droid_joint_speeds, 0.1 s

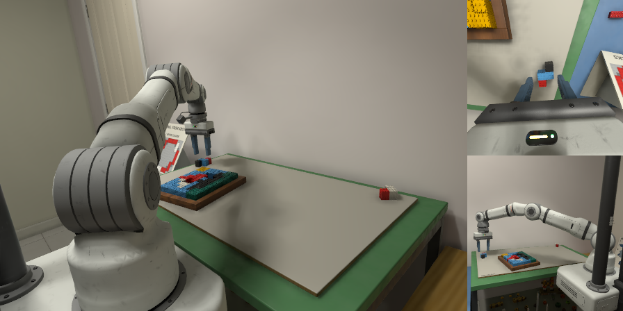R joints -45 67 37 0 76 31, 587 534 65, 0 0 -100, -26 97 0, 50. Torso joints 553. Base. Camera -61 -403 363, 63 73 -27, 74 -67 -8

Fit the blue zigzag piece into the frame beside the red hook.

[0.00, 0.03, -0.06, 0.00, 0.03, 0.00, 0.54, -0.001, 0.000, 0.000, 0.00]
